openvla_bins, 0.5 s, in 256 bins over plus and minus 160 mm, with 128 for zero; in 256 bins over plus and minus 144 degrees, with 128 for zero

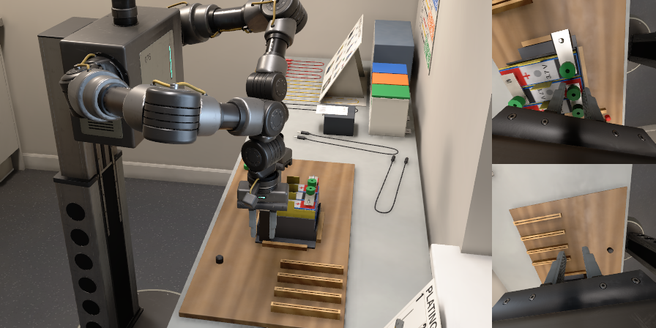R 39 155 1437, 1 88 47, -99 -5 11, 31. L 65 60 1712, 1 88 48, -81 -27 52, 31. Base. Camera 1009, -1 -88 -48

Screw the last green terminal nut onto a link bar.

128 128 128 128 128 128 73 122 92 142 128 113 120 72 128 128 128
